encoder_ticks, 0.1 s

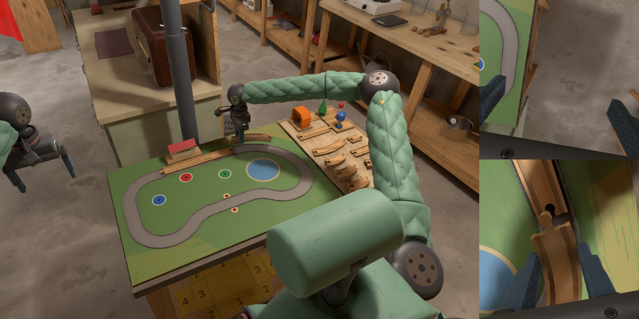R joints 116 31 -123 87 114 -73 142, 879 -170 83, 0 0 -100, 99 -12 0, 39. L joints 139 70 -110 107 113 -110 38, 619 485 362, 0 0 -100, -1 100 0, 110. Torso joints 445. Base. Camera -121 265 965, 67 -29 -68, -41 -91 -2
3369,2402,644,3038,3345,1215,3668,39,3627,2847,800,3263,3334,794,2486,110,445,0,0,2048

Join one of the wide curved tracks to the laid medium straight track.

3355,2398,634,3040,3335,1237,3685,25,3627,2848,800,3264,3334,794,2485,110,446,0,0,2048
